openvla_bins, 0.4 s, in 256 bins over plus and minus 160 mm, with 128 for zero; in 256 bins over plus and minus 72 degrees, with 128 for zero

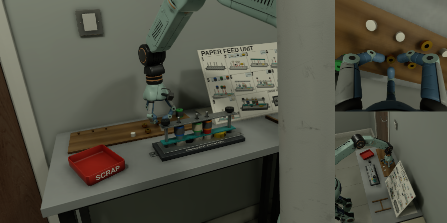R -36 36 897, 7 94 34, -99 12 -10, 30, tips 0 -24 132, 20 11 132, -20 11 132. Base. Camera 357, -7 -94 -34

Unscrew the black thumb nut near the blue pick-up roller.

127 106 120 128 128 128 55 128 128 128 128 128 128 128 128 128 128 128 128
